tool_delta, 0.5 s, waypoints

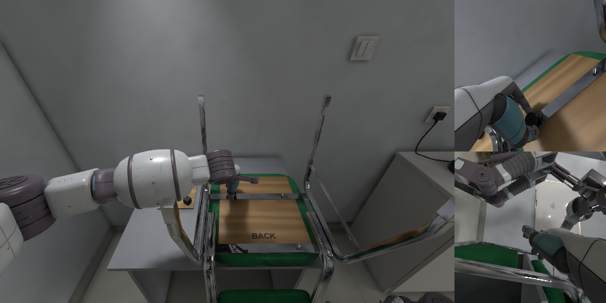R 320 705 214, -69 37 62, -72 -33 -61, 0, tips 83 118 98, 33 101 130, 7 105 137. L 18 564 515, 0 100 0, -14 0 -99, 14, tips 22 -35 152, 23 -83 154, 9 -55 87. Base. Head 0 35. Camera 1401, 0 58 81, 100 0 0

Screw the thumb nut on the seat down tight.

R500499500499500499500t501500500i500500500m500500500 L500500499501500501486t496480496i506520495m500500500 B499500500
